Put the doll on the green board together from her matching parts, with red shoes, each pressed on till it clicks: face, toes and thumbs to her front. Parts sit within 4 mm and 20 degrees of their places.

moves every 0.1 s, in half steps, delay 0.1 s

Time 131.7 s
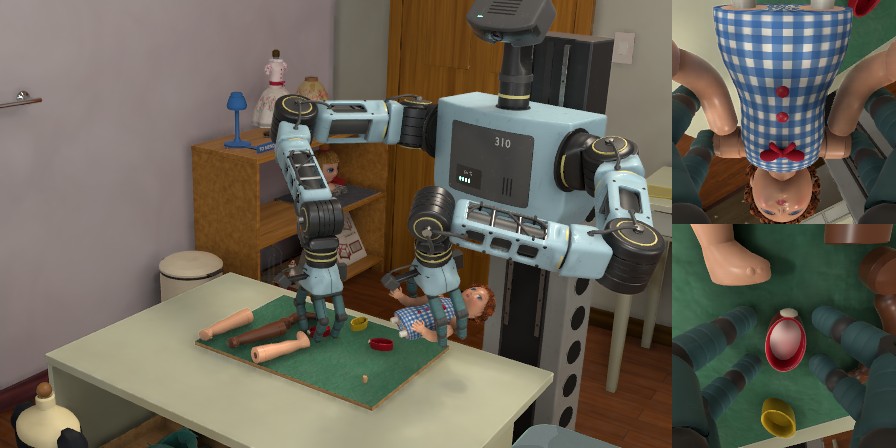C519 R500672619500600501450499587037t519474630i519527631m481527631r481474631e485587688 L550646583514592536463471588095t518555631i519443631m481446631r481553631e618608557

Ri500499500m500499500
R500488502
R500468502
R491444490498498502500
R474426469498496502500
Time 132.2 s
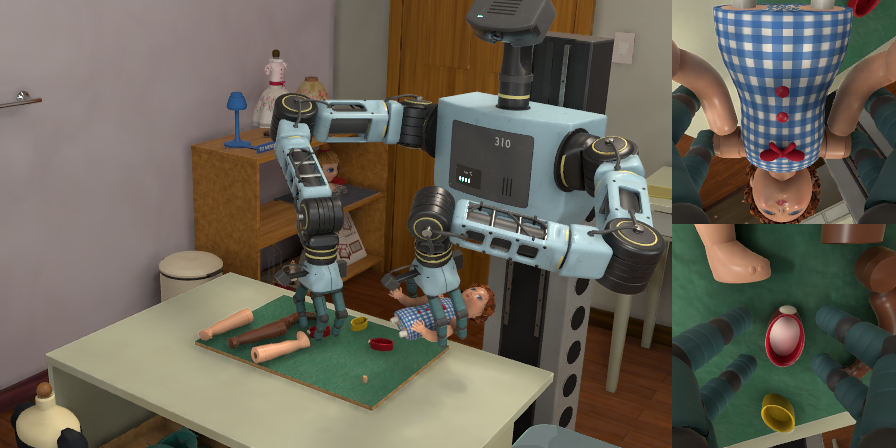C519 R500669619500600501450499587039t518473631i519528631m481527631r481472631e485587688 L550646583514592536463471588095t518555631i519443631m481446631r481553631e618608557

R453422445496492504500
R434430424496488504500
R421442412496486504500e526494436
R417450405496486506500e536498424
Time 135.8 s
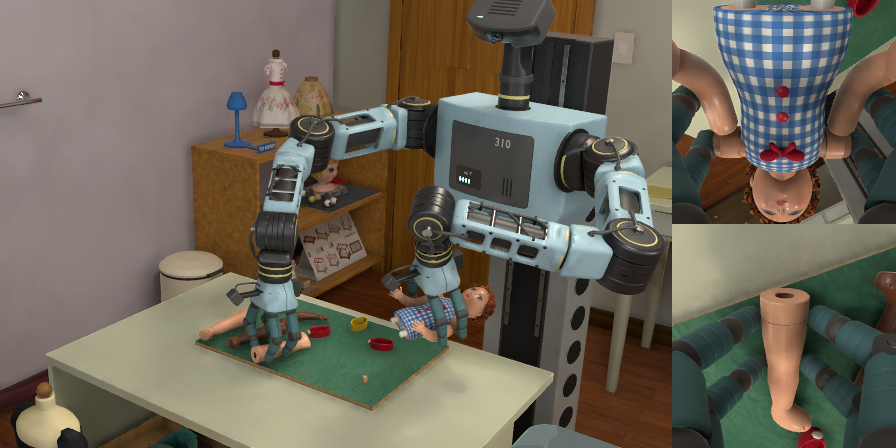C519 R478671595495600496440500580028t518478631i519523631m481518631r481481631e493594670 L550646583514592536463471588095t518555631i519443631m481446631r481553631e618609557

Rt500513495i500480493m500482492r500517493
Rt500524490i500465483m500466482r500532483
Rt500530485i500458474m500458473r500540473
Rm500460473
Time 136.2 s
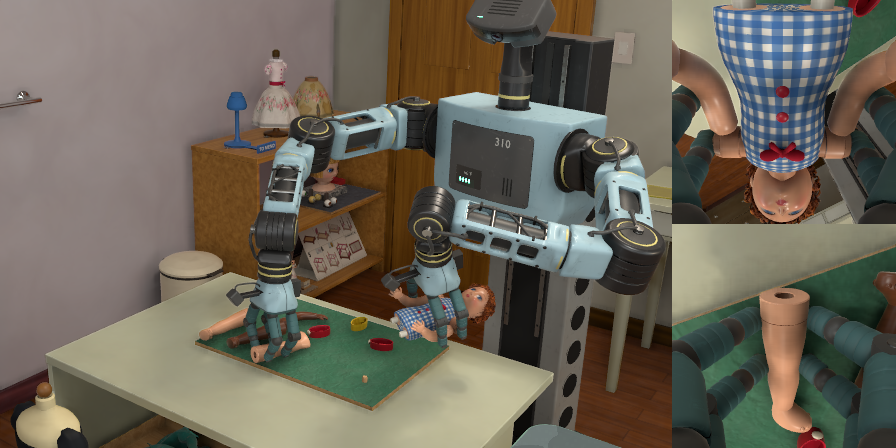C519 R478671595496600497440500580022t518482630i519520631m481516630r481483630e493595670 L550646583514592536463471588095t518555631i519443631m481446631r481553631e618609557

R500496502t500528486
R500476502498498500500i500459474
R502456502496496500500
R508444506488488499500e480466533 Le498498500
R519442509476480495500e467464556
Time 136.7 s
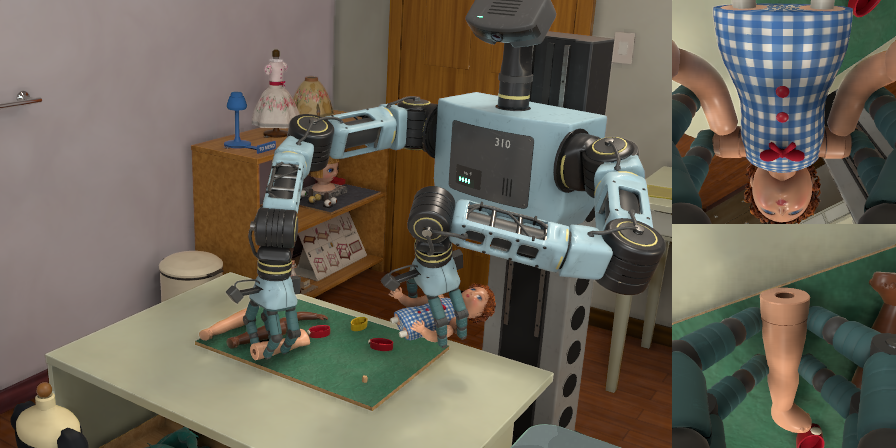C519 R478668595495600496440501580021t518482630i519519631m481516630r481483630e493593671 L550646582514592536463471588095t518555631i519443631m481446631r481553631e618609557

R529450514468474494500
R539458516462470494500
R545466517460468496500
R549472519458468496500
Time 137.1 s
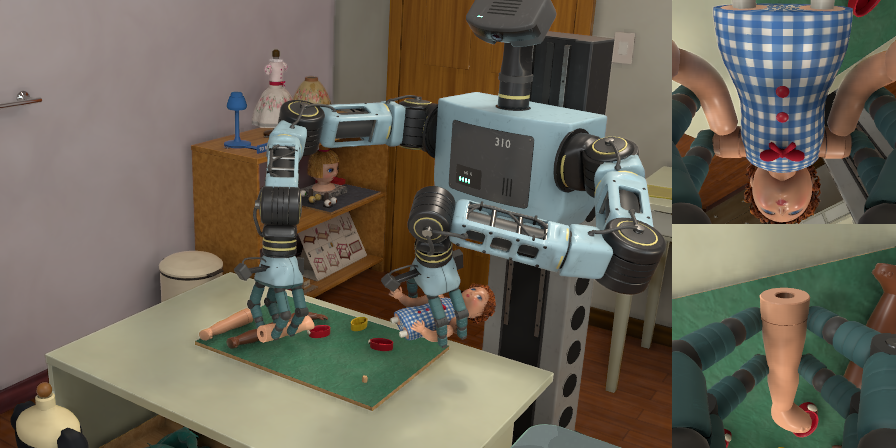C519 R482660596499598481431513571021t518482630i519519631m481516630r481483630e487588681 L550646583514592536463471588095t518555631i519443631m481446631r481553631e618608557

R553476519458468498500
R553478519456468500500
R555480519456470502500
R555482521456470502500
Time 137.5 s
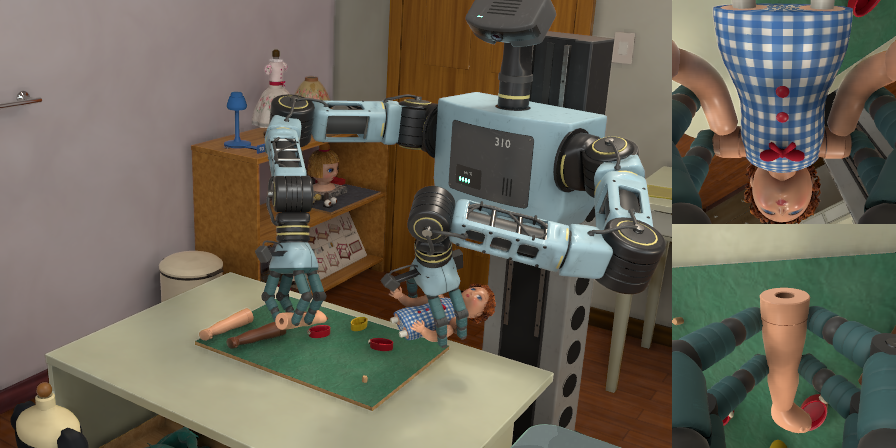C519 R491656598505590457419529551021t518482630i519519631m481516630r481483630e482589698 L550646583514592536463471588095t518555631i519443631m481446631r481553631e618608557

R555482521456472504500
R553482519454472507500
R553484519454474509500
R553484517454474509500
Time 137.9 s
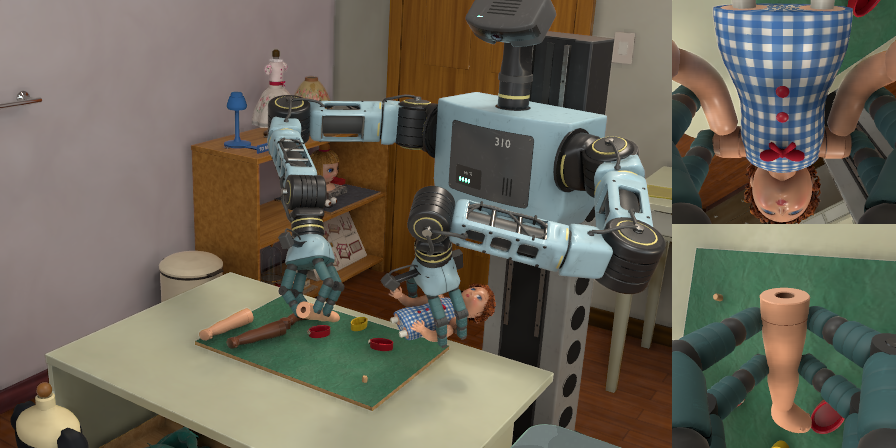C519 R499653601510578438412536530021t518482630i519519631m481516630r481483630e481592710 L550646583514592536463471588095t518555631i519443631m481446631r481553631e618608557

R555484517455476511500
R557482519455478513500
R557482519453478513500
R557482519453480515500
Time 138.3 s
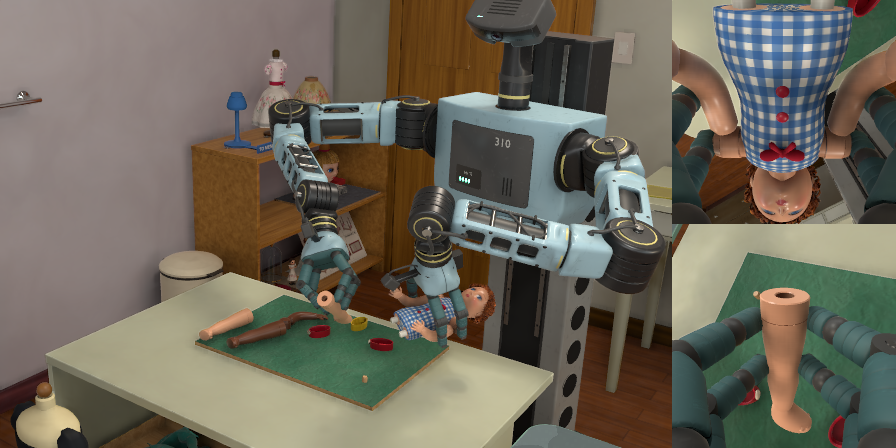C519 R507650603514561422407535510021t518482630i519519631m481516630r481483630e482597719 L550646583514592536463471588095t518555631i519443631m481446631r481553631e618608557

R555484517453482515500
R555486517453484517500
R555484517451486517500
R555484517451486519500
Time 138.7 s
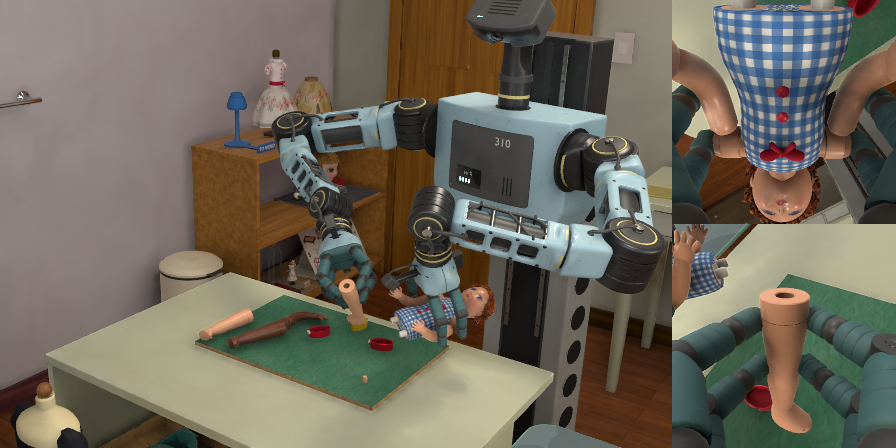C519 R515647605518544412404528495021t518482630i519519631m481516630r481483630e484605725 L550646583514592536463471588095t518555631i519443631m481446631r481553631e618608557

R555486517451488521500
R553490517451492521500
R553496517451494521500
R549504515453496519500 Li499554494m499554492r499450492
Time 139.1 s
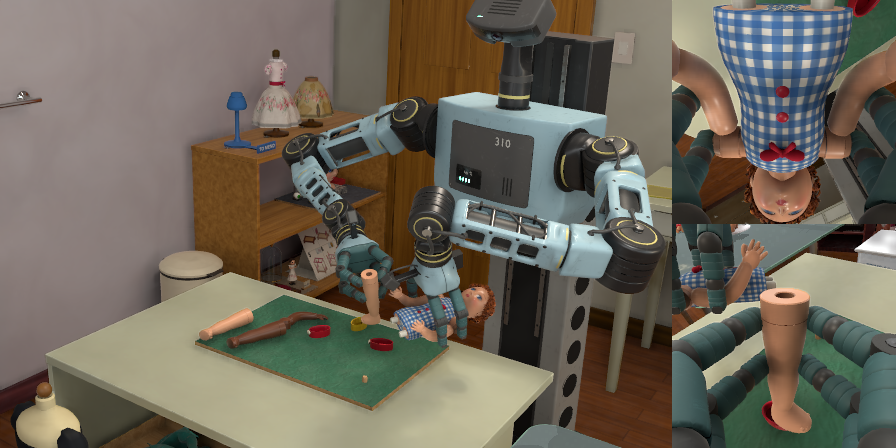C519 R523645607521522405403515482021t518482630i519519631m481516630r481483630e492620732 L550646583514592536463471588095t518555631i519443631m481446631r481553631e618608557

R535524512463500514500
R521540509474500509500
R508538506486502505500
hold
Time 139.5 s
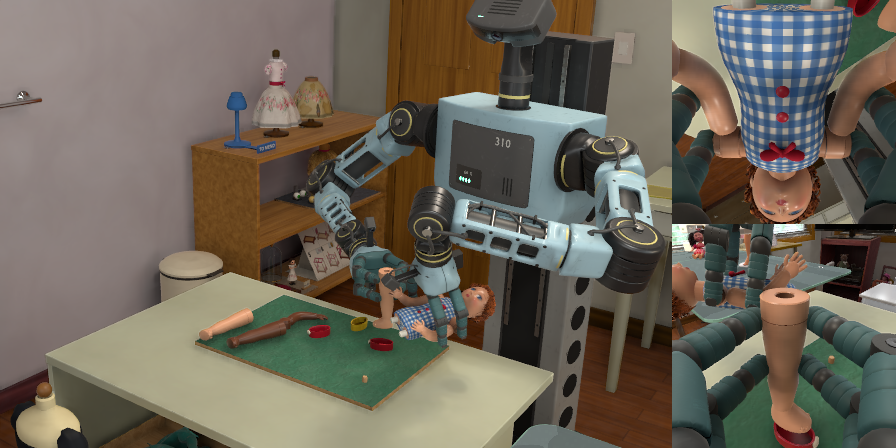C519 R530646609522503403403502478021t518482630i519519631m481516630r481483630e506637738 L550646583514592536463471588095t518555631i519443631m481446631r481553631e618608557

R502510502
hold
hold
hold
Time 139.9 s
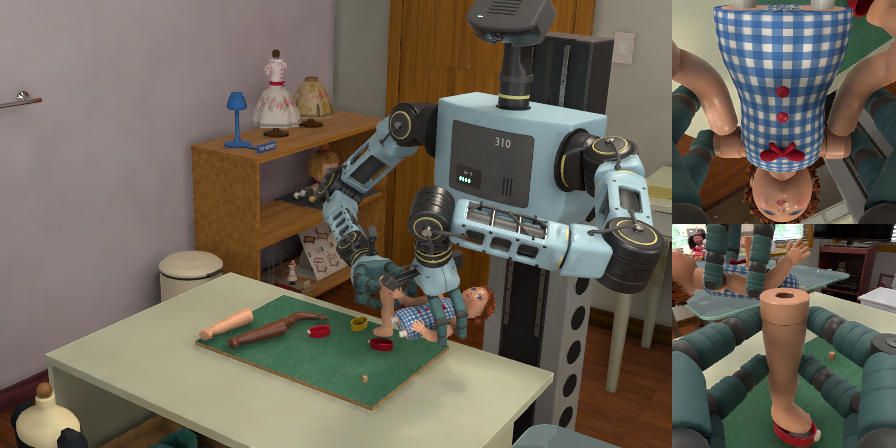C519 R530650609522500402402501478021t518482630i519519631m481516630r481483630e510640738 L550646583514592536463471588095t518555631i519443631m481446631r481553631e618608557

R502506496500502504500
R503512490498502508500
R503514490
R502514494
R500512500
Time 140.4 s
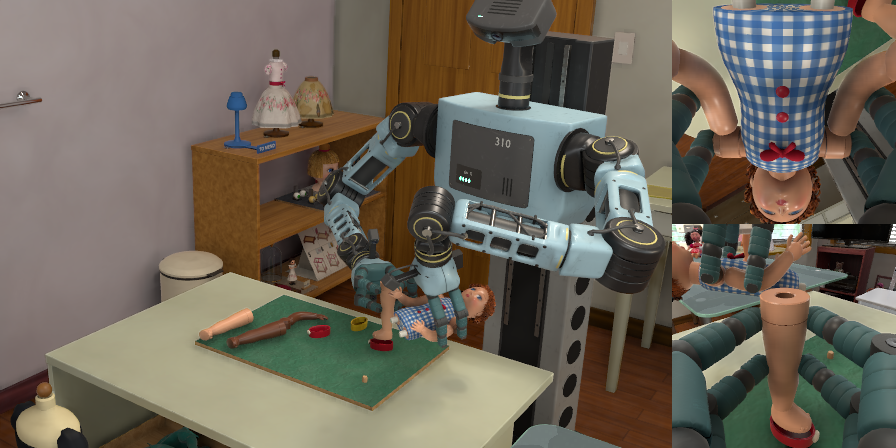C519 R530651608521500402402498479021t518482630i519519631m481516630r481483630e511641737 L550646583514592536463471588095t518555631i519443631m481446631r481553631e618608557

R500512502
R502512502
R502514500i500459473r500538475 Li499554494m499554492r499450492
R502516500 Li499554494m499554492r499450492
